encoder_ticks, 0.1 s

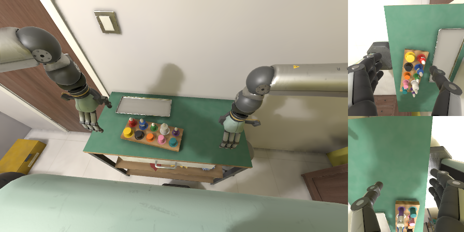R joints 104 44 -116 125 -71 0 -12, 415 -205 941, -1 0 -100, -100 0 1, 105, tips 0 -62 145, 23 60 147, 0 60 147, -23 60 147. L joints 125 68 -124 127 -81 10 -40, 409 342 1022, 0 -2 -100, 99 -10 0, 105, tips 0 62 145, 23 -60 147, 0 -60 146, -23 -60 147. Torso joints 778. Base. Head 5 56. Camera 125 7 1492, 55 5 -83, 9 -100 0
3232,2553,727,3473,1236,2045,1915,105,0,-62,145,23,60,147,0,60,147,-23,60,147,3474,2820,635,3491,1129,2160,1594,105,0,62,145,23,-60,147,0,-60,146,-23,-60,147,778,0,0,2048,2106,2685

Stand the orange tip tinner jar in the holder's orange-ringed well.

done
